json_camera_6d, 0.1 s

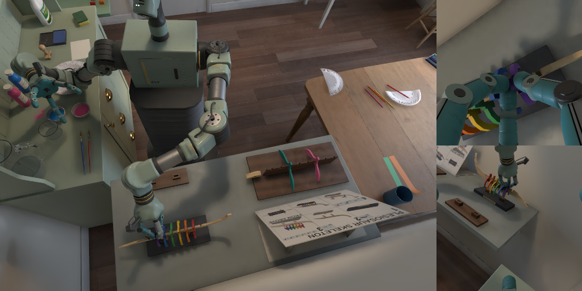R -573 -144 881, 69 69 -22, -72 67 -16, 142, tips 0 -82 147, 71 41 147, -71 41 147. L -210 301 829, 13 89 44, -97 20 -11, 4, tips 0 14 147, 6 -5 146, -6 -5 146. Base. Camera 1017, 5 -43 -90
{"right": {"position": [-0.573, -0.144, 0.881], "rotation": [-0.040, -0.265, -0.963, -0.723, 0.673, -0.155], "gripper": 0.142, "thumb": [0.000, -0.082, 0.147], "index": [0.071, 0.041, 0.147], "middle": [-0.071, 0.041, 0.147]}, "left": {"position": [-0.210, 0.301, 0.829], "rotation": [0.188, 0.416, -0.890, -0.973, 0.200, -0.112], "gripper": 0.004, "thumb": [0.000, 0.014, 0.147], "index": [0.006, -0.005, 0.146], "middle": [-0.006, -0.005, 0.146]}, "base": [0.000, 0.000, 0.000]}

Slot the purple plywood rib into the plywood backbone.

{"right": {"position": [-0.573, -0.144, 0.881], "rotation": [-0.038, -0.265, -0.963, -0.724, 0.672, -0.157], "gripper": 0.142, "thumb": [0.000, -0.082, 0.147], "index": [0.071, 0.041, 0.147], "middle": [-0.071, 0.041, 0.147]}, "left": {"position": [-0.210, 0.300, 0.828], "rotation": [0.188, 0.416, -0.890, -0.973, 0.200, -0.112], "gripper": 0.007, "thumb": [0.000, 0.015, 0.147], "index": [0.008, -0.006, 0.146], "middle": [-0.007, -0.005, 0.146]}, "base": [0.000, 0.000, 0.000]}
